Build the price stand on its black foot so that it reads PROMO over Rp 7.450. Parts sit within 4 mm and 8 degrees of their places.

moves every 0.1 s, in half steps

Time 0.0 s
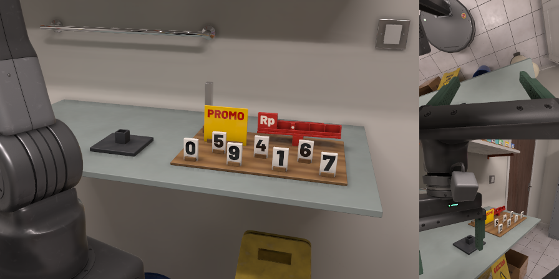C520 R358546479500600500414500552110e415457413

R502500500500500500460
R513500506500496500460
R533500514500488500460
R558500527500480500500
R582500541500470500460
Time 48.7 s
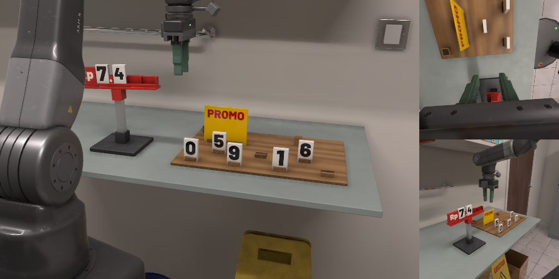C520 R486551516502600499475500403036e445462438

R587546479
R582556480
R570566482502498500500
R558576486
R543586489500500500500
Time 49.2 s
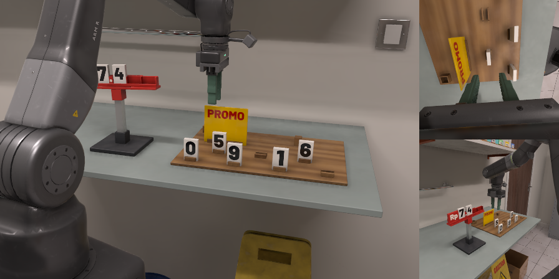C520 R506569512500600500476500403036e456467445

R527588493
R513572495
R504548497
R497524496
hold
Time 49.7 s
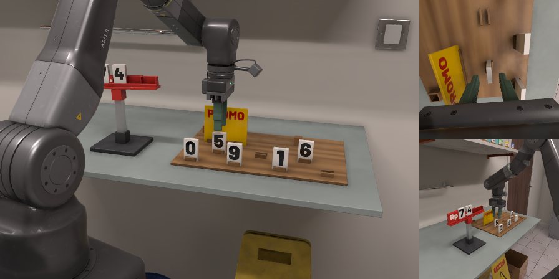C520 R509584511500600500475500403036e461472452

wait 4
R498498500
hold
hold
hold
R498516498
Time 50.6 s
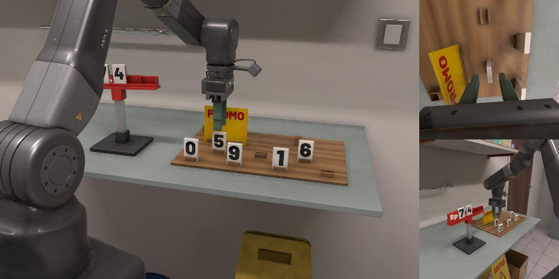C520 R508584512500600500475500403036e461472452

R498534498
R500542498500500502500
R500536498
R499522496
R498506498
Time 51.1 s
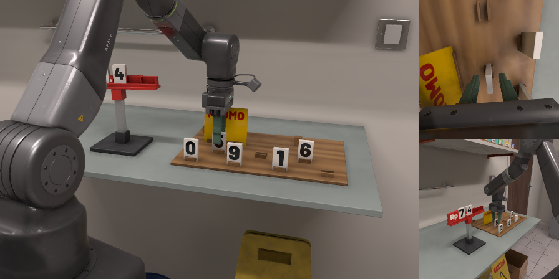C520 R508593511499600500475500403036e463475456

hold
R500498498500500500464
R500498498
hold
hold
hold
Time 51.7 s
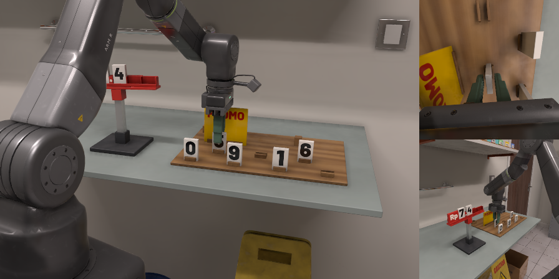C520 R508593511499600500475500403009e463475456

hold
hold
hold
R500480498
R498458498
R490434500
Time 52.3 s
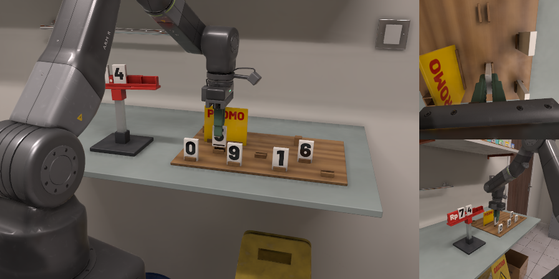C520 R508589511500600500475500403009e462473454

R480420502
R466410505500500498500
R453408507
R443410509500502498500
R437414511
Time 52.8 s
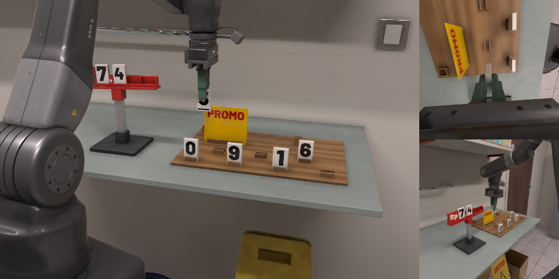C520 R496563514501600500475500403009e453465443

R433418511500500498500
R431420512
R431422510500500498500
R429422510
R425424511
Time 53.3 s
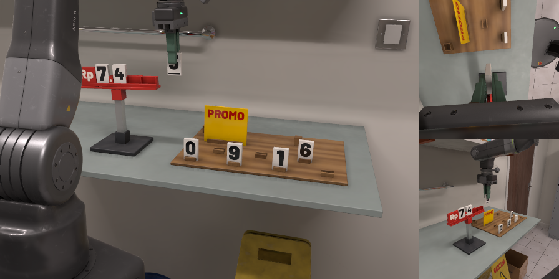C520 R477541517503600500475501403009e443460435

R423432513498500498500
R417454514
R416480517
R427518514500500500500
R445548511
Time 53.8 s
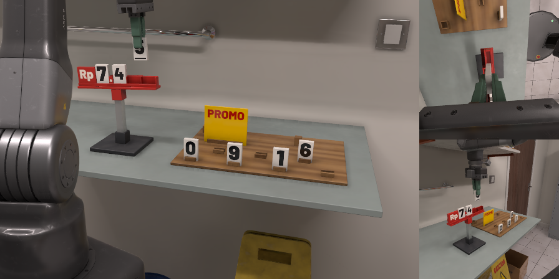C520 R456537522505600498475500403009e436460433

R466552505
R484536501
R496516499
R500504498
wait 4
R501498496
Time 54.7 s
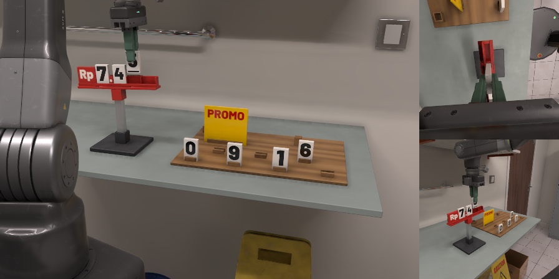C520 R453544522504600499475500403009e435460435

hold
hold
R502498498
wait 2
R498504498502502498500
R496510501
R498514500500500500500
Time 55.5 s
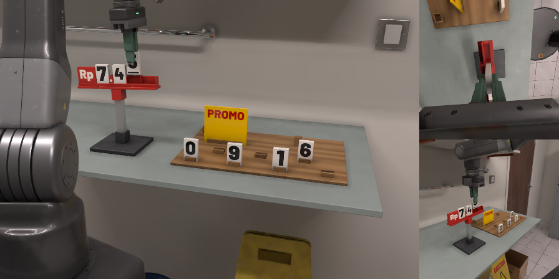C520 R452545523506600499474501404009e434460435

R500516498
R501512496
hold
hold
hold
R502508498
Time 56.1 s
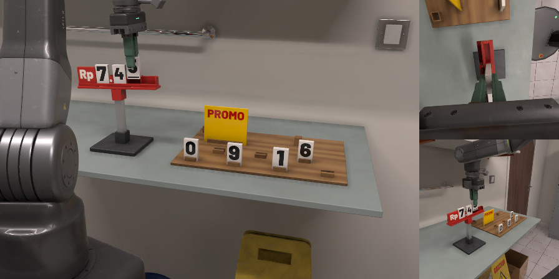C520 R452547522505600499474500403009e434461436

R502516498
R502522500
R502520498500500500517
R502512498
hold
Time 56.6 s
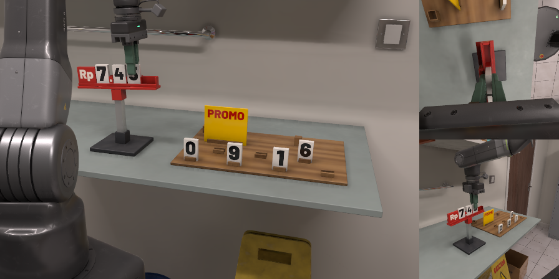C520 R453552523505600499474500403015e434461438

hold
hold
hold
R500490498
R500480498
R499470496
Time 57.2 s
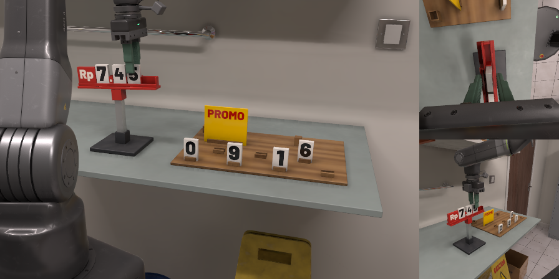C520 R453550523505600499474500403026e434461437

R499460496
R509452492
R521452484500500500510
R543474469500500502500
R561504457
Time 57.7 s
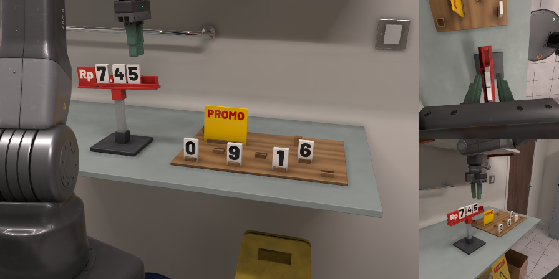C520 R457540519505600499474500403026e436459432

R570528453500500502500
R570542451501498504500
R570550451
R568554454502500502500
R565558457502500502500
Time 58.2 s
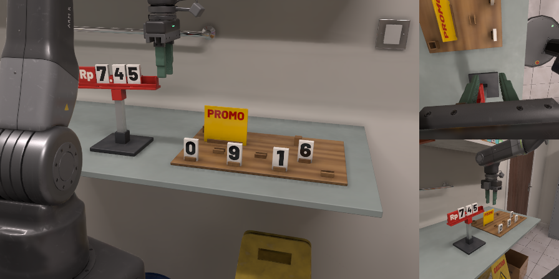C520 R476552507502600500475500403036e442458428

R559564460
R552572465500500500500
R543580471500500502500
R530586478
R520586486
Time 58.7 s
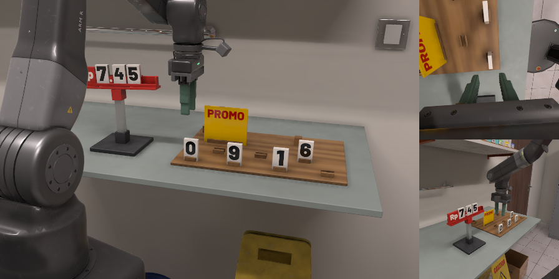C520 R490573499500600500475500403036e449461435

R509568492
R503544495
R499520496
R500506498
hold
